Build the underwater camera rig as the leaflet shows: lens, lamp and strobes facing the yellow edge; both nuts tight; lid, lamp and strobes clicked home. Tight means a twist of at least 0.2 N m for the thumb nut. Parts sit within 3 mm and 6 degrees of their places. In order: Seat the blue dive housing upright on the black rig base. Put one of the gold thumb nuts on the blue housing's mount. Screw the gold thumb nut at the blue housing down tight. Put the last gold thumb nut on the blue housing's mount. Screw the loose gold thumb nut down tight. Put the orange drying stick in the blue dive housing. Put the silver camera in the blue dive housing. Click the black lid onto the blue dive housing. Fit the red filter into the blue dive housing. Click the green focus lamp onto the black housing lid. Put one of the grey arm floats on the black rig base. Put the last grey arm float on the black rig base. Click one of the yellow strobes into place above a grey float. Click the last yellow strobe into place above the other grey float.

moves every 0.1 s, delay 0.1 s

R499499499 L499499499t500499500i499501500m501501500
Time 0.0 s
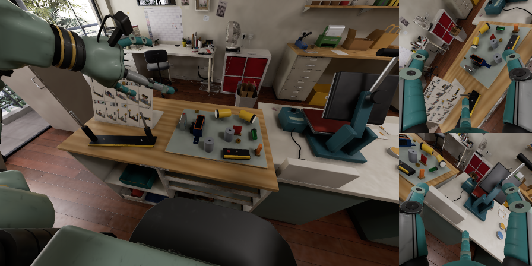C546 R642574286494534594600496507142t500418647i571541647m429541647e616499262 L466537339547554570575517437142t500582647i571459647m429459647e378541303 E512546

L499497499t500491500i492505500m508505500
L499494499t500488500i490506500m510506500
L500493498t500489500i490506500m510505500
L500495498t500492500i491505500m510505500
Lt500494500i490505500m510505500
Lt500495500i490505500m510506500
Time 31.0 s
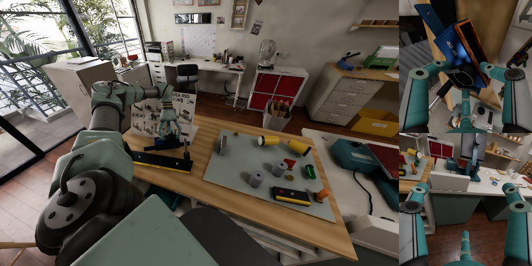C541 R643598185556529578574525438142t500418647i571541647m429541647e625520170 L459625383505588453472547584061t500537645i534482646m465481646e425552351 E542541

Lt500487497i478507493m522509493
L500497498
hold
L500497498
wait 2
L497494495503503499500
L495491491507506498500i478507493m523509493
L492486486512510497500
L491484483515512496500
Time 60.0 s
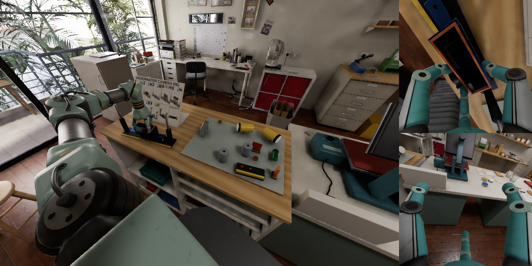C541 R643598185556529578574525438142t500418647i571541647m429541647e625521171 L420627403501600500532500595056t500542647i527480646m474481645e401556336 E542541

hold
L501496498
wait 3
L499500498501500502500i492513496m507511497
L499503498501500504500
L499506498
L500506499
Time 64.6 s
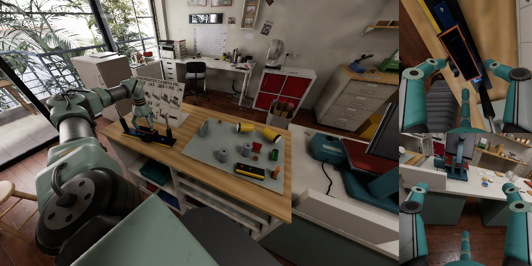C541 R643598185556529578574525438142t500418647i571541647m429541647e625521171 L422622405498600501522499597081t500548646i542476646m458476646e403555337 E542541

L517491519503476498500
L516492519503476498500
L515492519503476498500
L515492519503476498500
L516491519503476497500
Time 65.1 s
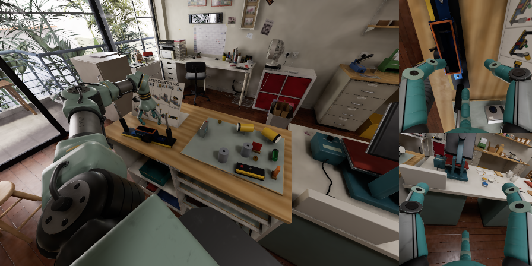C541 R643598185556529578574525438142t500418647i571541647m429541647e625520171 L429618413499600504489496599081t500548646i542476646m458476646e410552343 E542541

L516492519503476497500
L516491519503476497500
L517492517502476497500
L517492516502476497500
L519492513502476497500
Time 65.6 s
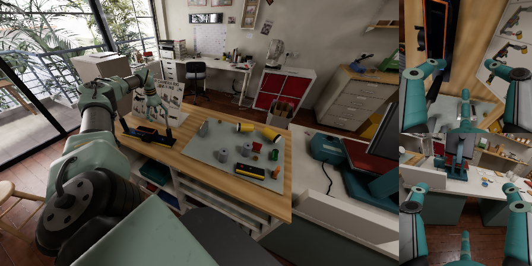C541 R643598185556529578574525438142t500418647i571541647m429541647e625520171 L435615421501600508456493590081t500548646i542476646m458476646e419550348 E542541

L520492511502476497500
L521491508502476497500
L522491505502476496500
L523491502502476496500
L524492499502476496500
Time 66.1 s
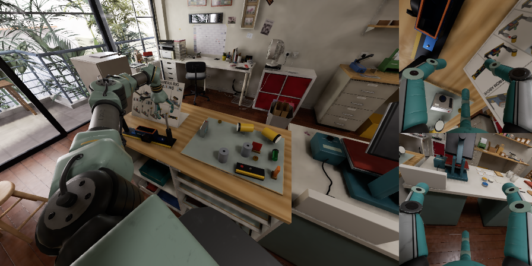C541 R643598185556529578574525438142t500418647i571541647m429541647e625520170 L443612426502599511428494569081t500548646i542476646m458476646e426549351 E542541

L525491497502476496500
L526491496502476496500
L526491496502476495500
L527492496502476495500
L527492496501476495500
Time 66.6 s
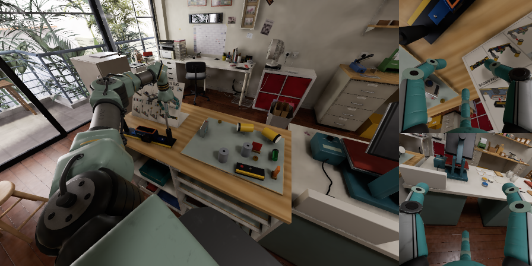C541 R643598185556529578574525438142t500418647i571541647m429541647e625520170 L454610426503599514409497541081t500548646i542476646m458476646e427549352 E542541

L527492496501476495500
L526492496501476495500
L525492496501477495500
L524492496501478495500
L522492496501480495500e509494503
